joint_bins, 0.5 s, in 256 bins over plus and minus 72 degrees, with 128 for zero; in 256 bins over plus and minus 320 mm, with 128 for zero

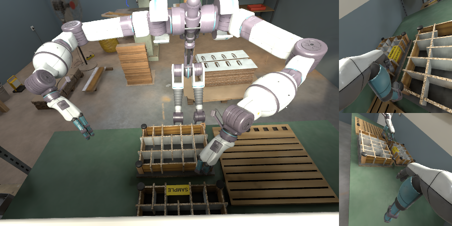R joints 98 86 -82 92 117 -60 -51, 624 -576 186, 0 0 -100, 66 75 0, 119, tips 21 -14 152, 30 130 154, 6 130 155. L joints 104 33 -97 90 74 -44 17, 802 4 100, 0 0 -100, -70 71 0, 23, tips 24 -28 132, 25 -89 135, 8 -54 93. Torso joints 498. Base. Camera 1138 -123 772, -70 -4 -71, 1 100 -6

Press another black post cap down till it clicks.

128 127 128 127 128 128 128 255 128 128 128 128 128 128 128 128 128 125 127 128 125 127 130 127 50 128 128 128 128 128 128 128 128 128 128 128 128 128
